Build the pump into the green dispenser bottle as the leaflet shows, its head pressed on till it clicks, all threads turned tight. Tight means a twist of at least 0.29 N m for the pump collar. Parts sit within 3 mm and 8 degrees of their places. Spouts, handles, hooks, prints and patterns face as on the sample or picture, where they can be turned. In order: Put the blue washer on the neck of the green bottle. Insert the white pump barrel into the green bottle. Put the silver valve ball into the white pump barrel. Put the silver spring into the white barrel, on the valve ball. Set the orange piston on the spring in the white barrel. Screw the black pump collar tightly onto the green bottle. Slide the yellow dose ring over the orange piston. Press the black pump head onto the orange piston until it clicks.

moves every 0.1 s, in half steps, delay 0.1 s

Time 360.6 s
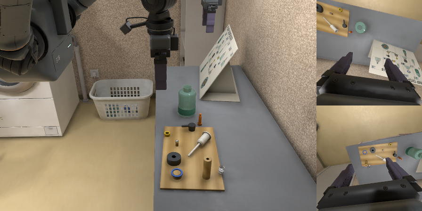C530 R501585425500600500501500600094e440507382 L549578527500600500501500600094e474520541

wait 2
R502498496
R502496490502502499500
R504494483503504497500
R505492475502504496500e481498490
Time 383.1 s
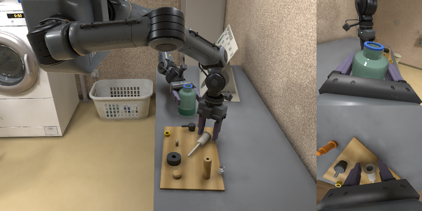C530 R544661461489598486578500437050e504552430 L531646501523507403403499477079e502591624

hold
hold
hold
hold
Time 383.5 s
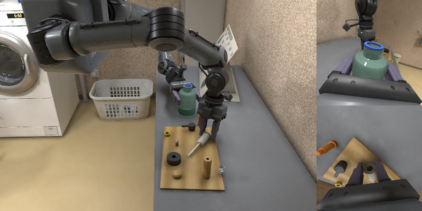C530 R544661461489598486578500437036e504552430 L531646501523507403403499477079e502591624

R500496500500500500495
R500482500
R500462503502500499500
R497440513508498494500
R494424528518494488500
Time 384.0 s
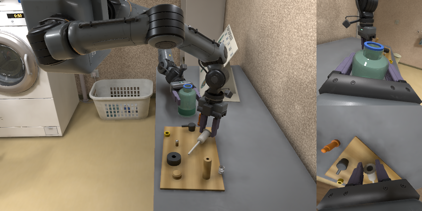C530 R544658461489598486578500437036e504549428 L531646501523507403403499477079e502591624

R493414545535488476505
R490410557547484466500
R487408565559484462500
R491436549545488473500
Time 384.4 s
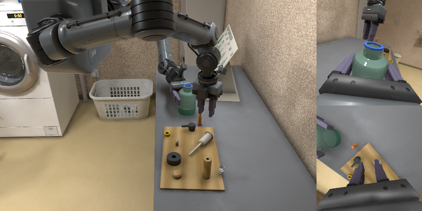C530 R542638470507599510583499444031e494539410 L531646501523507403403499477079e502591624

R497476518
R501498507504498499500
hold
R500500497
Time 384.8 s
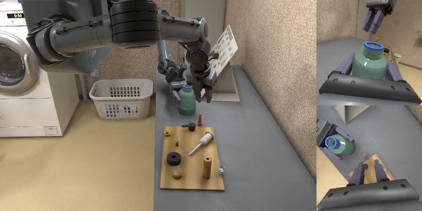C530 R541630477518594530586500449032e488540398 L531646501523507403403500477079e502591624

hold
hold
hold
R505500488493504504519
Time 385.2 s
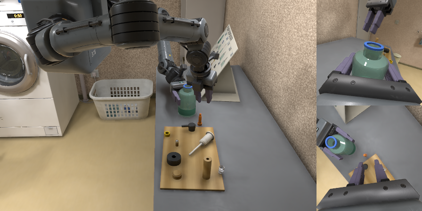C530 R541630476518594530586500449032e487540398 L531646501523507403403499477079e502591624

R512506474483510511500
R517532458468518524500
R518558446453524534500
R517570445449526539500
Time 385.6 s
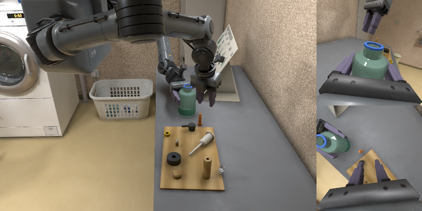C530 R543633471510598516582501442042e492538406 L530646501523507403403499477079e502591624

R515572449454526538500
R509560467469518525500
R504542483488508510500
R502524490
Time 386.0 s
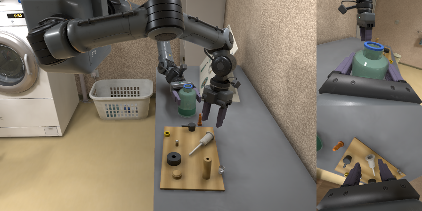C530 R546647461484598485570500429051e504546431 L531646501523507403403499477079e502591624

hold
hold
hold
R498508501498494501500
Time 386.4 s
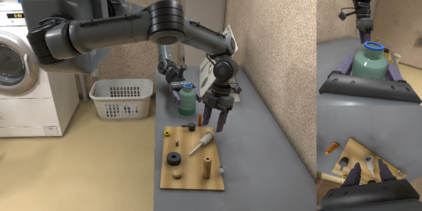C530 R547651459483597484569500428051e504548433 L531646501523507403403499477079e502591624

R497520503497490500500
R497532503
R500538500
R500536500
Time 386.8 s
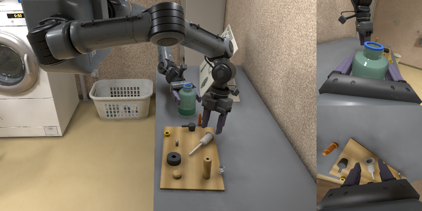C530 R546655460484597482573499431051e505550434 L531646501523507403403499477079e502591624

R500526500
R500516500
hold
hold
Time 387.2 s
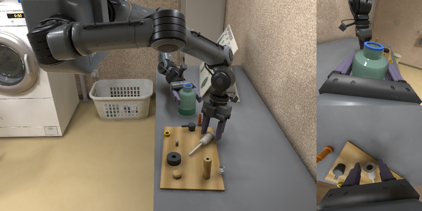C530 R546661460484597482572499431051e506554435 L531646501523507403403499477079e502591624

hold
R500498500500500500480
hold
hold
hold
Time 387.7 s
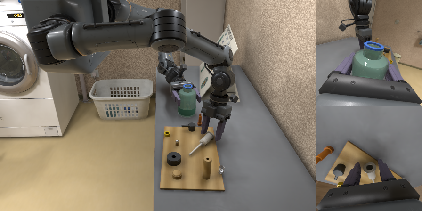C530 R546661460484597482572499431051e506554435 L531646501523507403403499477079e502591624

hold
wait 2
R500500500500500500494
R500490500
R500474500
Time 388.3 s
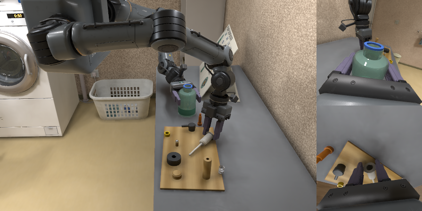C530 R546661460484597482572499431036e506554435 L531646501523507403403499477079e502591624

R498450507505498496500
R494430521512494490500
R492418535525490480500
R491414552539484468500e451442390
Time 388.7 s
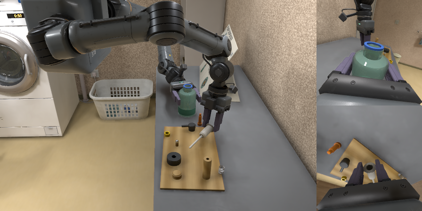C530 R546650462488598486574499433036e503547429 L531646501523507403403499477079e502591624

R487412563551480461500e436458372
R485408570559478459500
R483408574567476458500
R479406575571474460500
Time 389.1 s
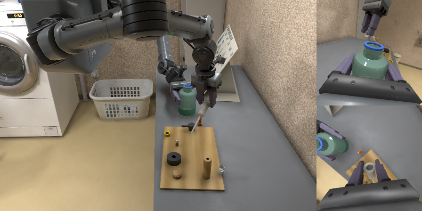C530 R543630475516596522583499444036e490538403 L531646501523507403403499477079e502591624

R476404574570474463500
R476404574570476468500
R473406577566478474500e460558455
R470410577560480479500
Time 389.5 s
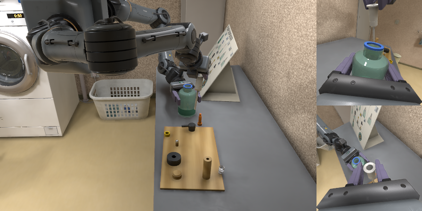C530 R538609492531565570592499460036e475549382 L530646501523507403403499477079e502591624

R469428569547484485500
R473456561525492492500
R481488547510496497500
R488518526
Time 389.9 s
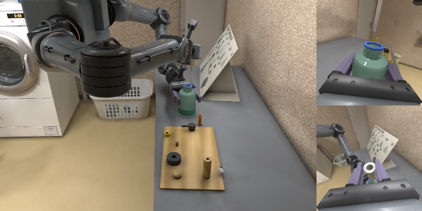C530 R531593507528534590596499470036e474557380 L530646501523507403403499477079e502591624

R493526511501500502500
hold
hold
R502502499
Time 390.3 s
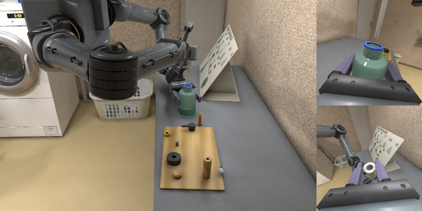C530 R529596511527533590596500471036e476560381 L531646501523507403403499477079e502591624

hold
R500502500
R500506500
R500518497
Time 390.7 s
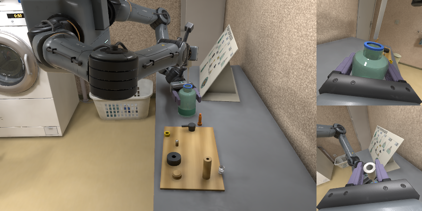C530 R530597511527533590596500471036e476560381 L531646501523507403403499477079e502591624

R500534497
R500550500e506520501
R498560501
R500566500
